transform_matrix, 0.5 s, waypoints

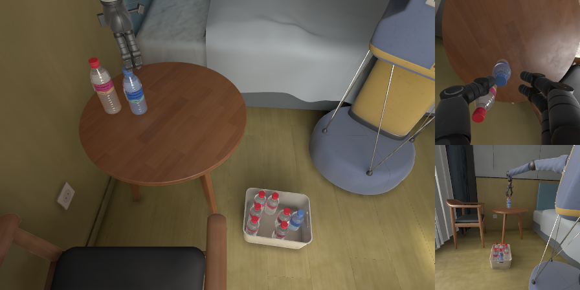R 906 -711 839, 1 4 -100, 35 94 4, 48, tips 0 -36 176, 15 35 178, -15 34 178. Camera 1286 -1 1363, -46 -40 -79, -66 75 1
matrix: -0.938 0.348 0.014 0.906 0.348 0.937 0.038 -0.711 0.000 0.041 -0.999 0.839; gripper: 0.048; thumb: 0.000 -0.036 0.176; index: 0.015 0.035 0.178; middle: -0.015 0.034 0.178

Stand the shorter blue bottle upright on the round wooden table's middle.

matrix: -0.937 0.348 0.010 0.862 0.349 0.936 0.042 -0.601 0.005 0.043 -0.999 0.859; thumb: 0.000 -0.035 0.176; index: 0.015 0.034 0.177
